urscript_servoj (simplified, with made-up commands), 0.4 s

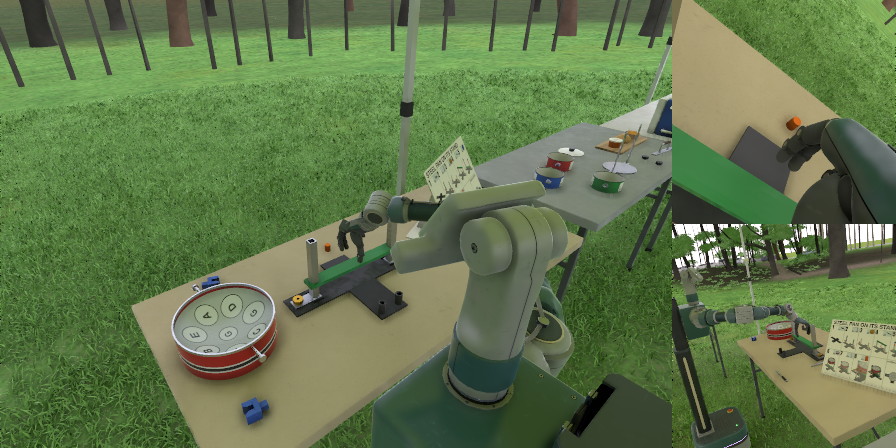R joints 97 57 -106 80 74 -49 36, 669 -335 108, 0 -1 -100, 100 -7 0, 64, tips 15 7 125, 24 86 126, 7 85 125, -10 40 60, -22 40 54. Torso joints 616. Base. Camera -93 323 822, 67 -53 -52, -63 -78 -1
servoj([1.6974, 0.9893, -1.8556, 1.3988, 1.2894, -0.8560, 0.6276])
rq_move(86)
set_thumb([0.015, 0.007, 0.125])
set_index([0.024, 0.086, 0.126])
set_middle([0.007, 0.085, 0.125])
set_ring([-0.010, 0.040, 0.060])
set_little([-0.022, 0.040, 0.054])
set_torso([0.616])
set_base([0.000, 0.000, 0.0000])

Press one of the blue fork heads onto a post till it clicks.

servoj([1.7562, 0.9929, -1.8111, 1.3977, 1.3347, -0.9487, 0.5782])
rq_move(73)
set_thumb([0.015, 0.005, 0.125])
set_index([0.024, 0.088, 0.126])
set_middle([0.006, 0.088, 0.125])
set_ring([-0.010, 0.041, 0.065])
set_little([-0.022, 0.039, 0.059])
set_base([0.000, 0.000, -0.0003])
